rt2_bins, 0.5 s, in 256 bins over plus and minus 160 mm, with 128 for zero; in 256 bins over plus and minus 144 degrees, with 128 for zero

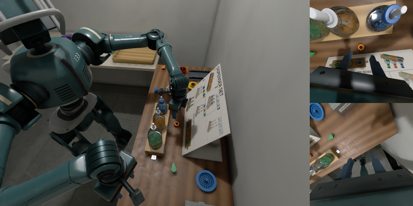R 500 -238 1105, 0 1 -100, -8 -100 -1, 52. L 522 182 969, 0 0 -100, 8 100 0, 52. Base. Camera 661 -300 1624, -31 57 -76, 90 43 -5

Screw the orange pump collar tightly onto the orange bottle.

0 128 128 128 128 128 128 134 131 127 92 128 128 149 134 128 128 128
